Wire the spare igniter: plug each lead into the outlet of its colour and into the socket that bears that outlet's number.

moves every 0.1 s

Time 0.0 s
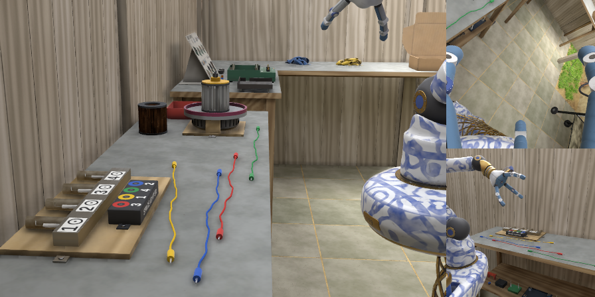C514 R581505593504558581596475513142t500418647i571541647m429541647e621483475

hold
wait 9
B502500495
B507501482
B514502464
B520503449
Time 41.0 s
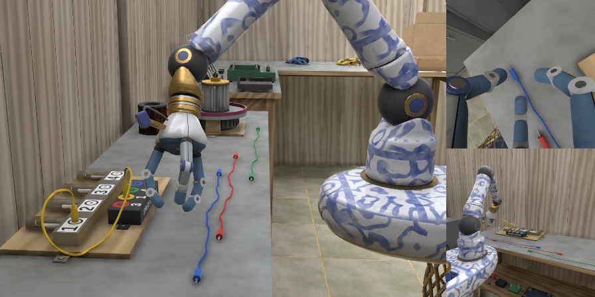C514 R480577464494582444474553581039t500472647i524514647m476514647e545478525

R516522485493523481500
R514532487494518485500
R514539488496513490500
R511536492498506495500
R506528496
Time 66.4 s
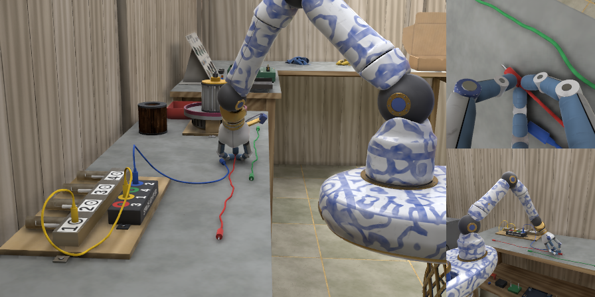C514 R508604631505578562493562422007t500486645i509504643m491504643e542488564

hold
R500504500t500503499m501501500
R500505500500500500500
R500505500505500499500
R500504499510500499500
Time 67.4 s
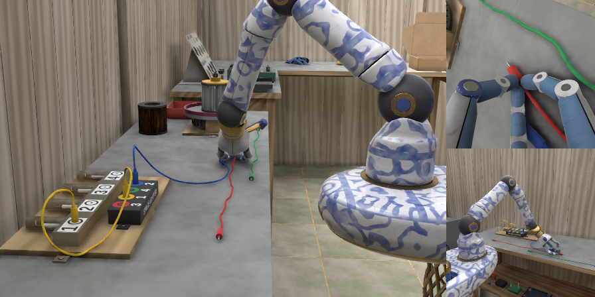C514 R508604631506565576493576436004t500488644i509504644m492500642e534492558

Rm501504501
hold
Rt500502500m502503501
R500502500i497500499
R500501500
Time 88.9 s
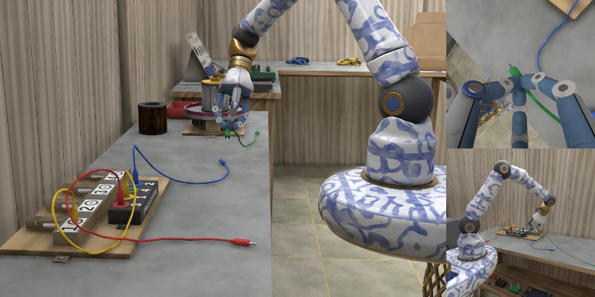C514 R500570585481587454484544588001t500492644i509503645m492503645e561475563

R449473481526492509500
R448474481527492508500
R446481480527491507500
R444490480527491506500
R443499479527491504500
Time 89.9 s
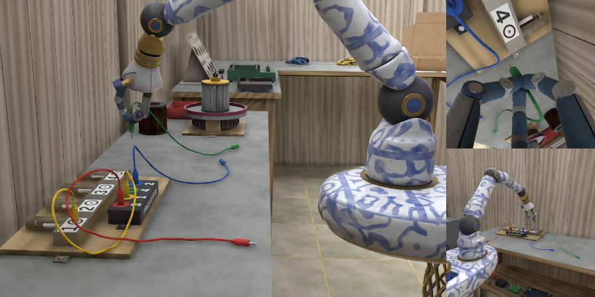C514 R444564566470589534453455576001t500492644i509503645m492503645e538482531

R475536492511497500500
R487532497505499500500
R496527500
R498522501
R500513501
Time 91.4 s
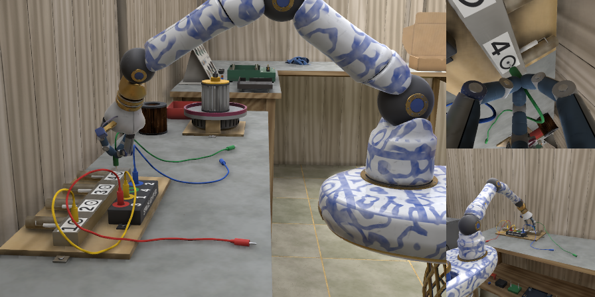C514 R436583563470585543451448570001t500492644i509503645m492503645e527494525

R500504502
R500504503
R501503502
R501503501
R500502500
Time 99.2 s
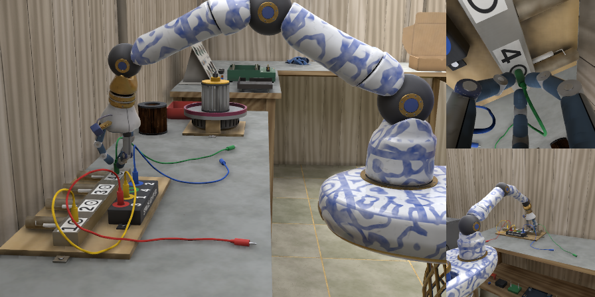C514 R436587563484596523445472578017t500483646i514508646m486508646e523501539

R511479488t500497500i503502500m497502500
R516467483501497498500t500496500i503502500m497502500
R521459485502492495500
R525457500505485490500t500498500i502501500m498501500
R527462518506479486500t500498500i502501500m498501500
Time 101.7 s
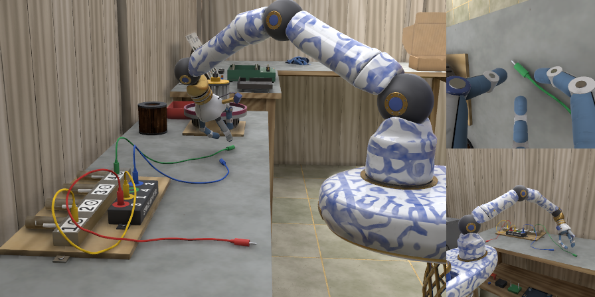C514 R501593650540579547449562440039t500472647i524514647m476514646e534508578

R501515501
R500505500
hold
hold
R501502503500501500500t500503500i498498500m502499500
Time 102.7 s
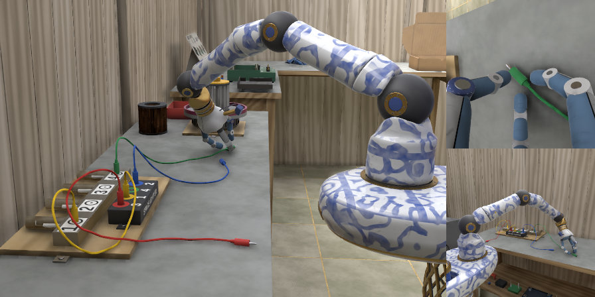C514 R502600654541579546448562441029t500478646i519511646m480511646e533514580

R500508500t500501500i499500500m501500500
R500507499t500504499i495497498m505497498
R500505499t500508497i491495496m509495496
Ri491496496m509496496
Rt500505498i493497498
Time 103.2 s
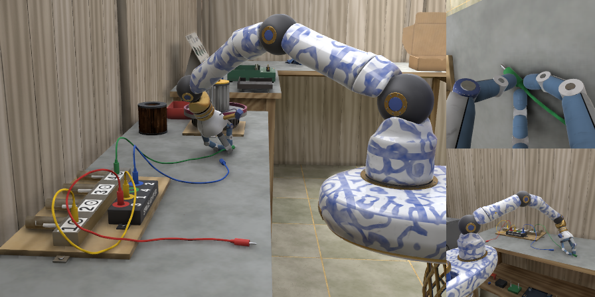C514 R502603654541579546448562441009t500486644i510506643m489506643e533515581

R500500500t500495502i505503503m495504503
Rt500494503i507504504
Rm494504504
R500501500i506504503m495504503
R500503500i506504503m494504503
R500504500i506505503m494505503
Ri507506504m493505504
Rm492506504
Ri508507504m492507505
Rt500502500i506506504m494506504
Rt500502499i502503501m498503501
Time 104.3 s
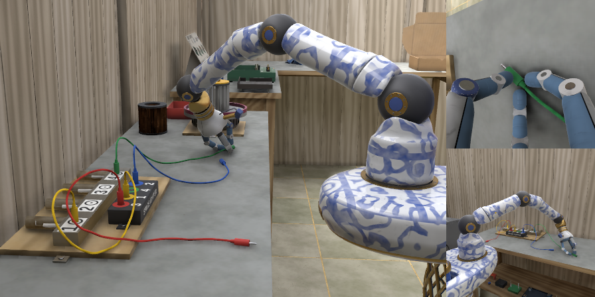C514 R502603654541579547448562441017t500481647i514506645m486506645e533515581

R500504501t500506498i496500499m503500499
Rt500508497i491497497m508497497
Rt500509496i489496496m510496496
Rt500504498i495499498m505499498
Rt500503499i499500500m501500500
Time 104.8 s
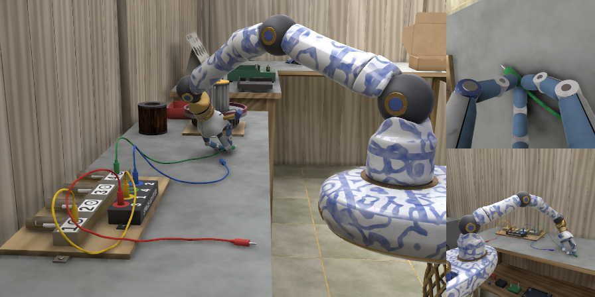C514 R502604654541579547448562441006t500487645i509504643m491504643e532516581

Rt500502500
R500503500
hold
R500504500t500503499i498500499
R500504500503500497500m502500500
R499504499507500493500
R499504499511500490500
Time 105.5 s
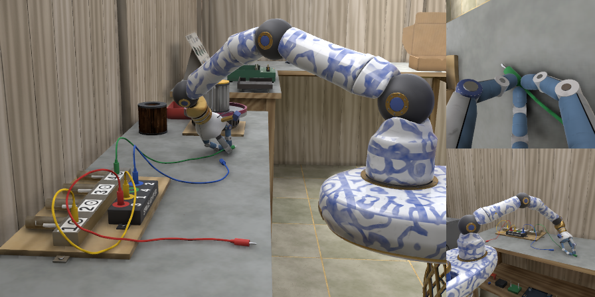C514 R502604654544574551451567444006t500487645i509504643m491504643e530518579

R499503499512500489500
R499502499509500492500
R500501500
Ri497501500
hold
Rt500503499i496500499m503500499
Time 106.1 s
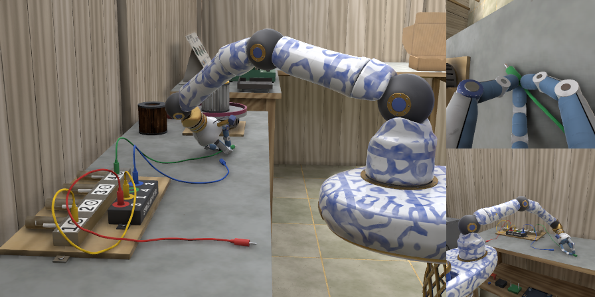C514 R502604654552562559459578453005t500488645i509503644m491503644e525524575

Ri495499498m504499498
R500500501t500504499m505499498
R500499501t500501500i497500500m502501500
R501498500t500501500
R501496500t500502499m503500499
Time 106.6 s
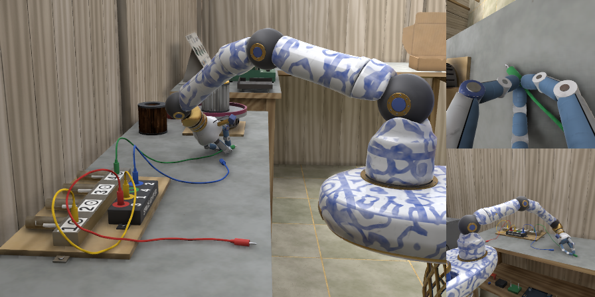C514 R502603654552562559459578453004t500490645i509504645m491504644e525524575

R500495500i495499498m504499498
R500494500t500503499i494498497m506498497
R500492500t500503499i493497497m507497497
R500489500t500504498i493497496m508497496
R500487500t500504498i491496495m509496495
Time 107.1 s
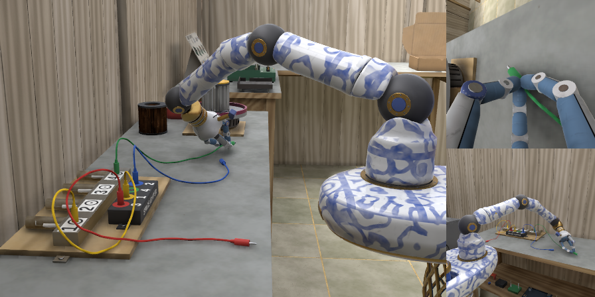C514 R502599654552562559459578453001t500492644i508503644m492503644e526521575

R500490500t500505498
Rt500504498
R500499500
Rt500504498m509496495
hold
R499491498500501501500
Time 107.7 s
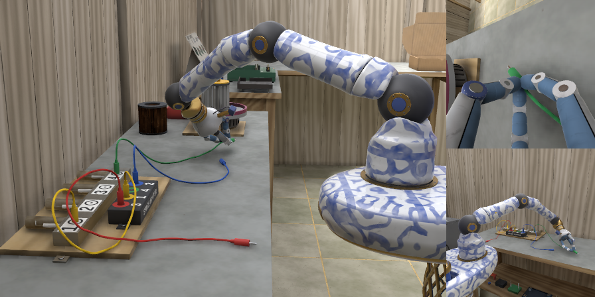C514 R502597654552562559459578453000t500493644i508503644m492503644e526519574

R496479495501501503500
R494465490501502508500
R492455487501504513500
R488454480502506517500
R481460471502506520500
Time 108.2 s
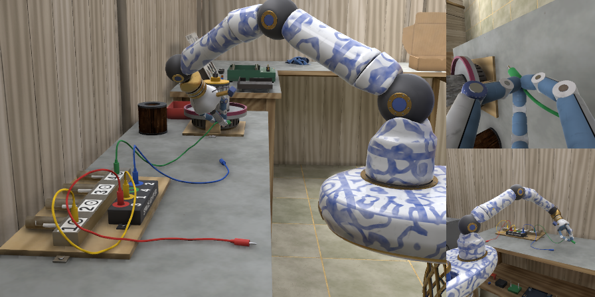C514 R498579648543569558443571458000t500493644i508503644m492503644e531504569

R475470463501507521500
R472479457500507520500
R469485455500508519500
R468486453499508519500
R468486454498508519500
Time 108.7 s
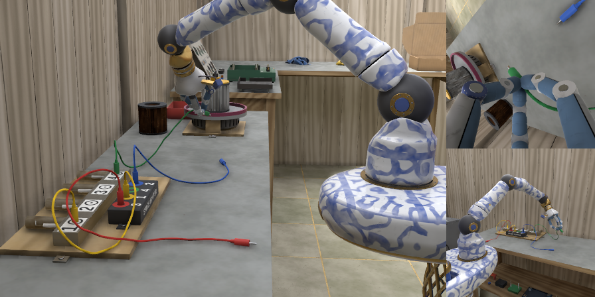C514 R482568625523581554417545468000t500493644i508503644m492503644e536490558

R470486455497508519500
R470486455497508519500e507488487
R469486454496509519500
R469486455495509518500
R468486454494509518500
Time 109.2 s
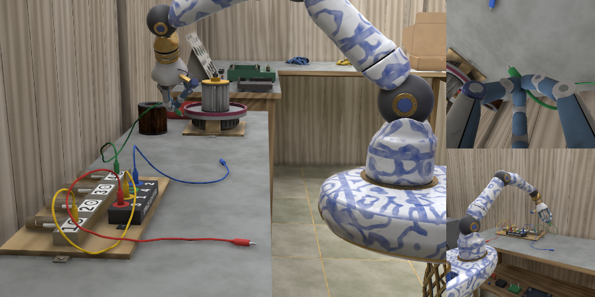C514 R465561601502588548403513481000t500493644i508503644m492503644e539485549

R469486454494509518500
R469486455494509518500
R470487454493509517500
R473489453492509517500
R483494450491509517500
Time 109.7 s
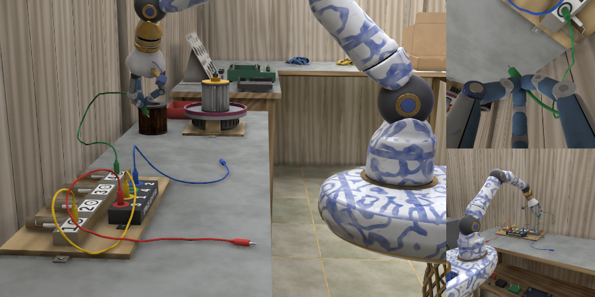C514 R448554576481590538402480498000t500493644i508503644m492503644e540482541

R495500446490509517500
R503503443490509516500
R506505443489509516500
R507510445488509515500
R507516448487509515500
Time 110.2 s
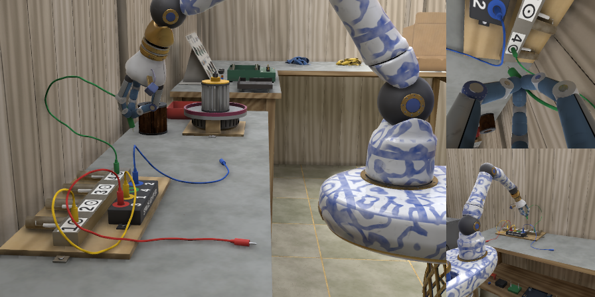C514 R448556547460588527414454520000t500493644i508503644m492503644e550474531

R506526457490507512500i491496495
R504537469493505508500t500501500i494498498m506499498
R503539480t500500501i496499499m504500499
R502533489498501501500
R501525495i495499498m505499498
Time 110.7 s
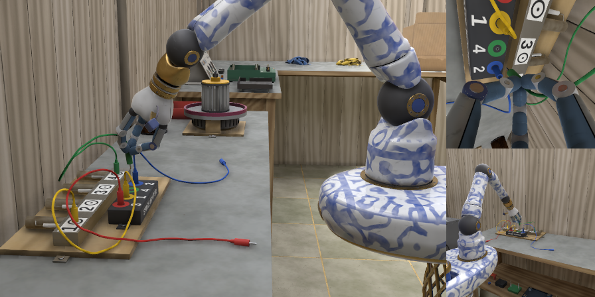C514 R450571531451584521422446533002t500492645i509503645m491503645e548475523

R500521498t500502499
R500514499
Rt500501499i496499498m504499498
Rt500502499i495498497m505498498
R500500501
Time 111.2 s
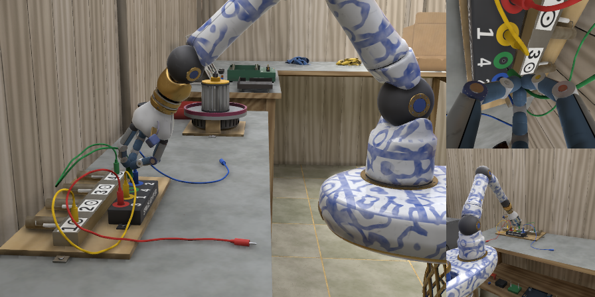C514 R450579530451585521422447533002t500492645i508504645m491503645e546477521

Rm506498498
hold
hold
hold
hold
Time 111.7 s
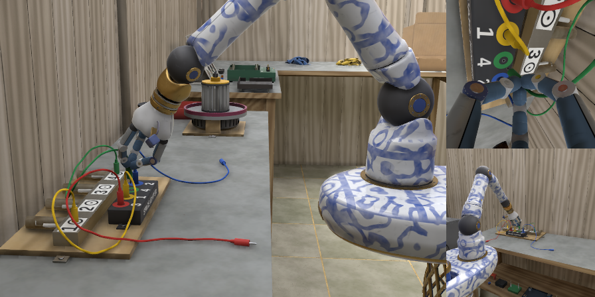C514 R450579531451585521422447533001t500492645i509503645m492503645e545477522

R501502500496500501500
R502505501493500502500
R503506502491500503500
R502505501492500503500
R501505502495500502500
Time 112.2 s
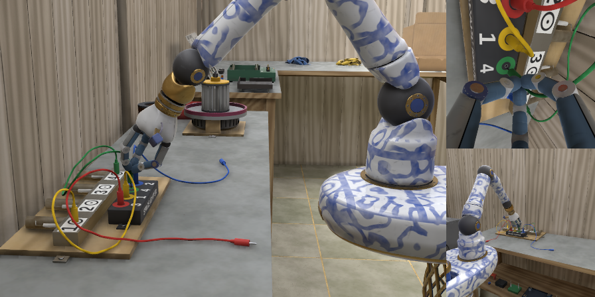C514 R450581531448584512424448539001t500492645i509503645m492503645e546477526

R499504502
R499504502
R499503502
R500503502
R501503500
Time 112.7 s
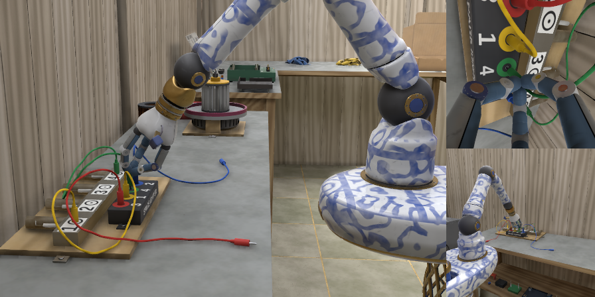C514 R450583532447584510425448540001t500492645i509503645m492503645e545477527

R501504499
R501504500
hold
R500502500
hold
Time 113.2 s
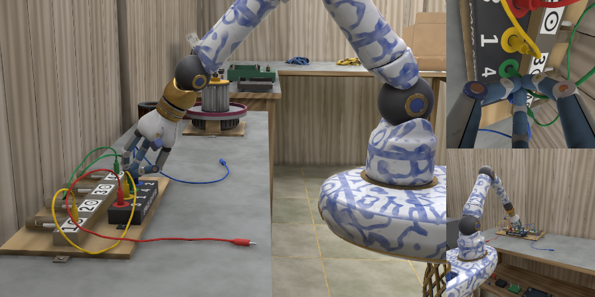C514 R450584532447584510425448540001t500492645i509504645m492504645e544478527

hold
hold
R499502500497500492500
R498502501494500485500
R497501502492500482500
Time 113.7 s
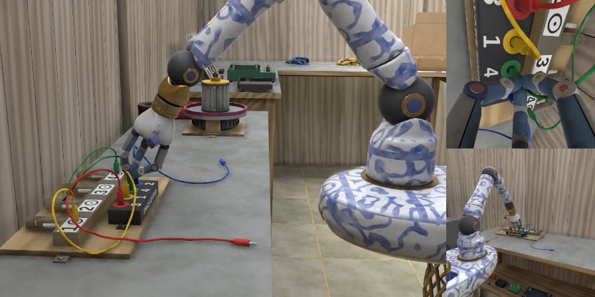C514 R450584531453588508421454541001t500493645i509504645m492504645e542479534

R498502500492500482500i494498498
R498503499494500488500
hold
R500504499
R500500500500500500500
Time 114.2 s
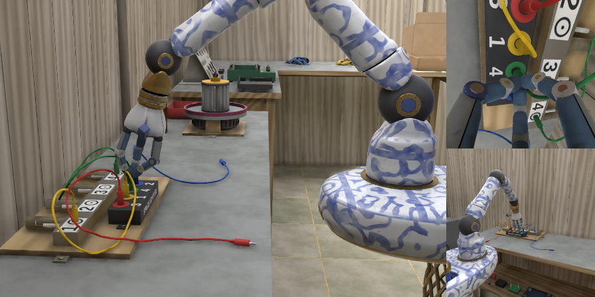C514 R450584532471596500414474544001t500493645i509503645m492504645e538483541

hold
hold
hold
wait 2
R499504500
R499507499
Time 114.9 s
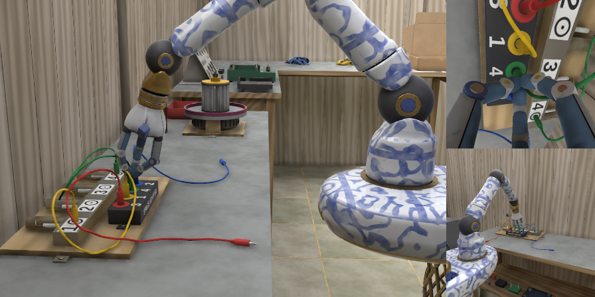C514 R450584532471596500414474544001t500492645i508503645m492503645e538483541

R499509499
R499511499500499499500
R499511499
R500510499499500499500
R499510499
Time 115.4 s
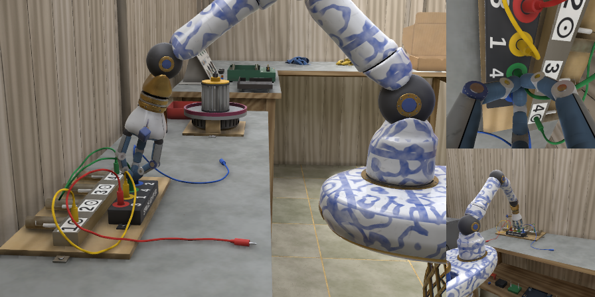C514 R450586532470595500414473544001t500492645i509502645m493503644e537484541

hold
hold
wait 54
R499508499500500499500
R498506499500500500500t500499500i497501499m501500500
R498504499t500494502i502504501m496503502
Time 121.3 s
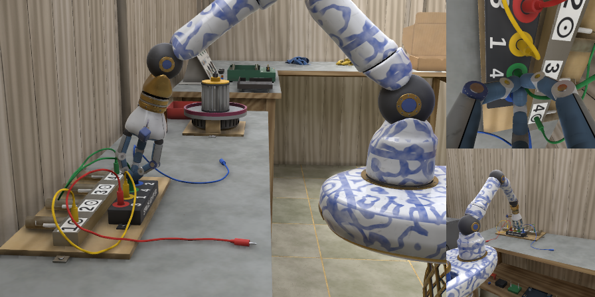C514 R450586532470595501414473544001t500492645i509502645m492503644e538484540

R498502499i503505501m495504502
R498501500t500491501i508508501m490507503
R500498499t500497500i505506501m493506502
R508487497t500494500i506504501m493505501
R517477495501499500500t500497500i502501500m498501500
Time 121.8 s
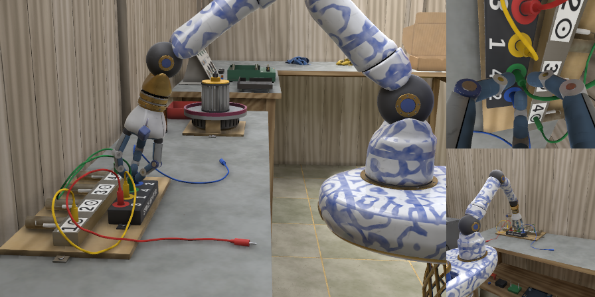C514 R451584531470595500414473544020t500483646i516510647m484510647e539483540

R526466495503495499500t500495500i503501500m498501500
R530459498507489499500
R529461508512481497500i502501500m498501500
R526469519516475496500t500498500i502501500m498501500
R522484531517472495500
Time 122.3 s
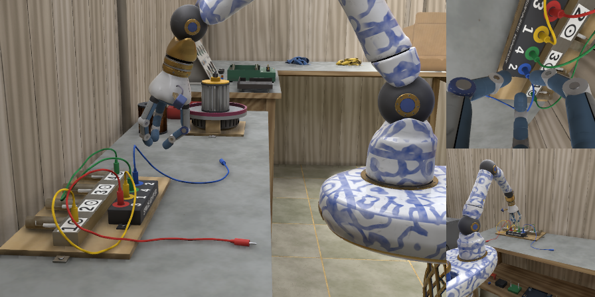C514 R465566533471595508406470516028t500478646i519511647m481511647e556471538

R520498539517471494500t500498500i502501500m498501500
R519506543517472492500
R519508544517472492500t500498500i502501500
R519508544517472491500
R520508544517473490500t500498500m499501500
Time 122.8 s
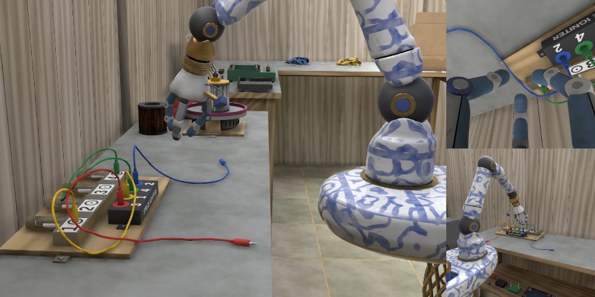C514 R475567556475594524410486459033t500475646i521512647m479512647e562469541

R519509543516473489500i501501500
R519509543516473488500i502501500m498501500
R519508544516473487500t500499500
R520508544516473487500t500498500m498501500
R519508543515474486500
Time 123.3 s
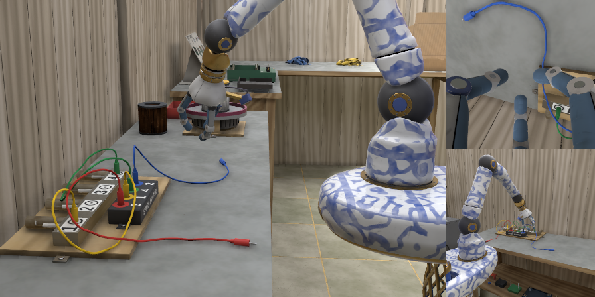C514 R485571577479590537437517424036t500474646i523513647m477513647e564468545

R519509543515475485500i501501500
R519509543515475484500
R519509543515475483500e498504513
R519513540514475482500
R516520537513477482500
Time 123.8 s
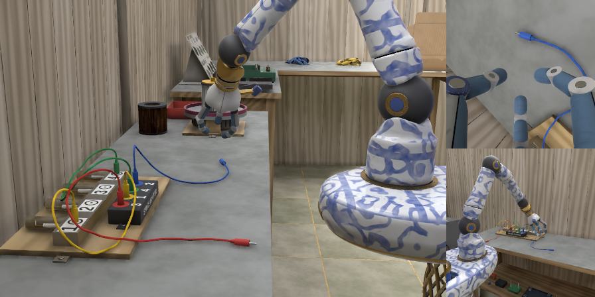C514 R496577602484583553491552415039t500472646i524514647m476514647e563470551

R513532530511482485500
R510542523508487489500
R507541514505493494500
R503532506
R501518501
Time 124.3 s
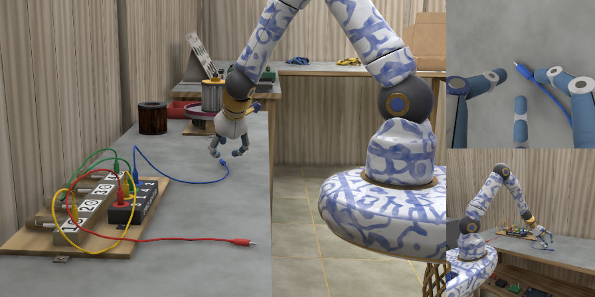C514 R500595613486579560518561423039t500472646i524514647m476514647e551478558

hold
R501500500500500500500
hold
hold
R498507503t500502500i497498500m503498500
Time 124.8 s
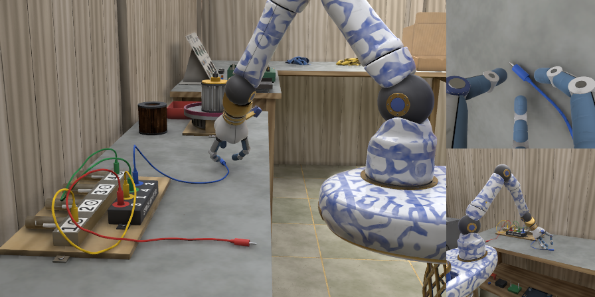C514 R501597613486579560518562423039t500472646i524514647m476514647e551479559

R497513506t500505500i496497500m505497500
R497514505i496497500
R499511502t500505500i495497500m505497500
R500508499500499501500t500501500i499500500m501499500
R500507499t500504499i495497498m506497498
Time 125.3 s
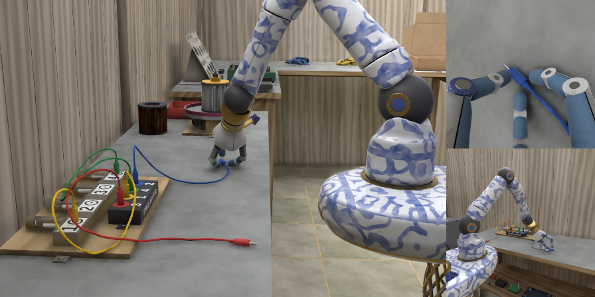C514 R500602615486579560518562423026t500478646i519509646m482509646e547483561

R500506500t500507497i491496496m509496496
Rt500508497i490498496m510497496
Ri493499498
hold
Rt500495503i508506505m491506505
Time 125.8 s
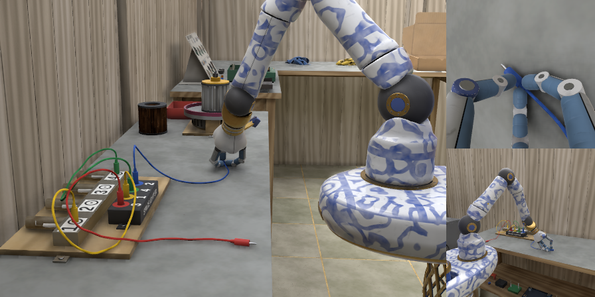C514 R500604615485579560518562423008t500485644i510505642m491504642e546484562

Rt500494504i509507506m489508506
R500502500t500493504i510508506m488508506
R500504500t500498501i510508505m489509505
Rt500501499i511509505m489509505
Ri512510505m488511505
Ri512511505m487511505
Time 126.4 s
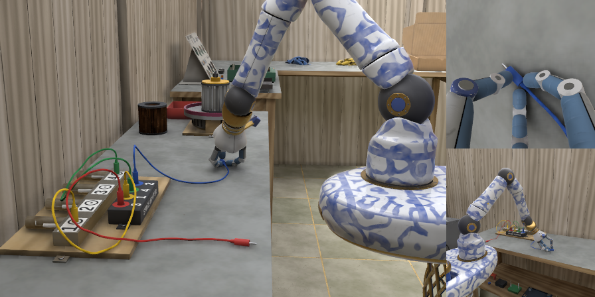C514 R500603615485578560518562424017t500480647i513506645m486506645e546484562

Ri513512506m486512506
Rt500503500i506507504m494507504
Rt500503499i501503501m499503501
R500505501t500506498i496499499m505499499
Rt500508496i491497496m509497496
Rt500505498i494500498m506500498
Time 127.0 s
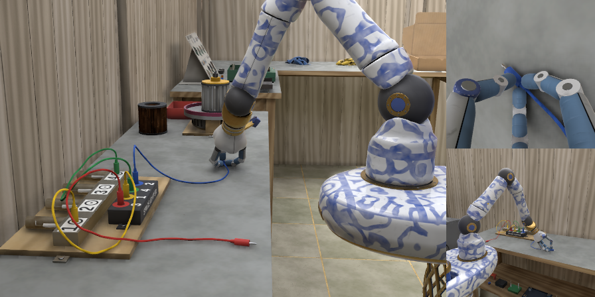C514 R500604615485579560518562424008t500485645i510504643m491504643e546484562

R500504500t500502499i498501500m502501500
R500505500500500500500
R500505500506500501500
R501505499512500502500t500503499
R500504499514500503500
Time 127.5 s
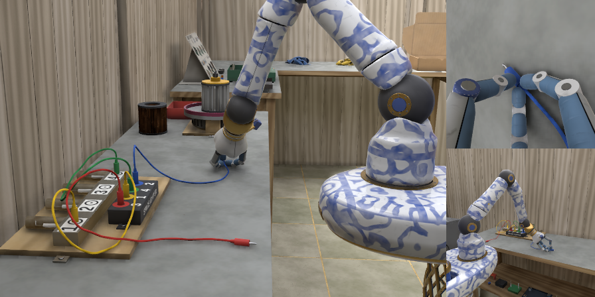C514 R500604615483571569517571431007t500485645i510502643m491502643e543486561

R500503499514500504500
R500502500509500503500
R499502500504500501500t500502500i498502501
Rt500502500i497501500m502501500
Rt500503499i495500499m504500499
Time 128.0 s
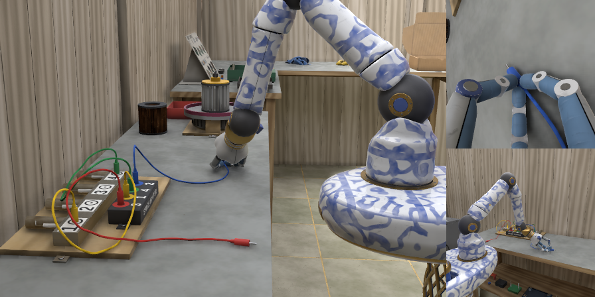C514 R500604615481562576514578439005t500487645i510502643m491502643e539489560

Rt500502500i497502500m502502501
R500501501
R500500501i497502500m502502500
R500499501t500502499
R500499501t500502499i496500499m503500499
R500497501t500503499i495499499m504499499
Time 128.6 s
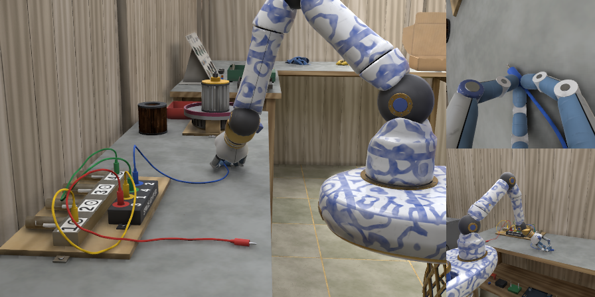C514 R500604615481562576515578439005t500489645i509504644m491504644e539489560

R500495500t500503499i494498498m506498498
R500493500t500504499i493498497m507498497
R500491500t500504498i491497495m509497495
R500489500t500505498i490496495m510496495
R500488500
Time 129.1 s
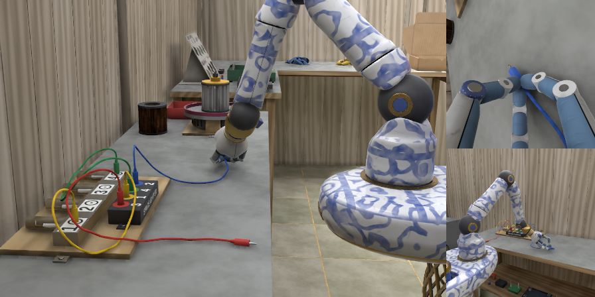C514 R500600615481562576515578439002t500492644i509503645m491503644e542486559

R500491500
hold
Rt500504498
Ri490496494
R500498499
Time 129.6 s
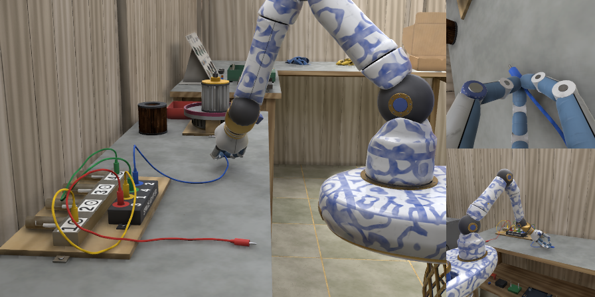C514 R500597615481562576515578439001t500493644i509503645m492503645e543484558

R500487496499501501500
R499474492497501502500i491497495m509497495
R499459487492502506500t500500501i495499498m505499498
R499451482487504509500
R499452470484505510500i494499498
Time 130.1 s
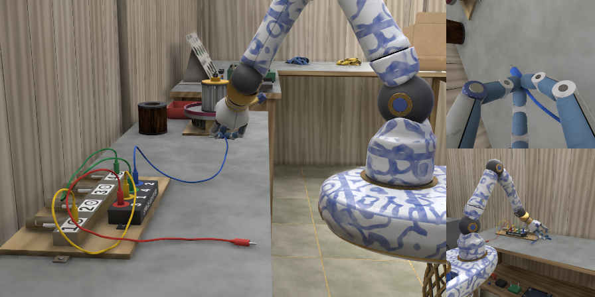C514 R499580608478570568504570429002t500492645i509503645m491504645e557473551

R497461459482506511500t500502499i492498497m507497497
R495472450482506510500t500503498i491497496m509497496
R495478446482506509500t500504498i490496495m510496495
R496481443482506509500t500505497i489495494m511495494
R496482442481507508500
